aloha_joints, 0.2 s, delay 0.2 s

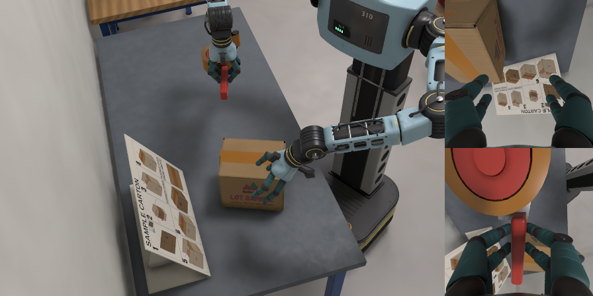R joints 73 66 -64 118 88 -102 -85, 420 -268 1113, 1 0 -100, -70 71 -1, 15, tips 17 -16 130, 19 16 130, -19 14 130, -19 -17 130. L joints 89 35 -101 82 95 -42 -98, 612 63 1042, 35 -47 -81, 80 60 0, 95, tips 18 56 131, 19 -55 131, -19 -55 131, -19 56 131. Torso joints 809. Base. Camera 1218 616 2192, -41 -49 -77, -70 71 -7
[1.547, 0.607, -1.770, 1.440, 1.661, -0.731, -1.714, 0.85, 0.018, 0.056, 0.131, 0.019, -0.055, 0.131, -0.019, -0.055, 0.131, -0.019, 0.056, 0.131, 1.271, 1.148, -1.110, 2.056, 1.538, -1.788, -1.477, 0.14, 0.017, -0.016, 0.130, 0.019, 0.016, 0.130, -0.019, 0.014, 0.130, -0.019, -0.017, 0.130, 0.809, 0.000, 0.000, 0.000]

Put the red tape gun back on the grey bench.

[1.539, 0.609, -1.765, 1.426, 1.674, -0.732, -1.736, 0.85, 0.018, 0.056, 0.131, 0.019, -0.055, 0.131, -0.019, -0.056, 0.131, -0.019, 0.056, 0.131, 1.278, 1.120, -1.116, 2.033, 1.539, -1.810, -1.471, 0.00, 0.018, 0.006, 0.120, 0.022, -0.023, 0.103, -0.016, -0.018, 0.111, -0.016, 0.022, 0.104, 0.809, 0.046, 0.044, 0.001]
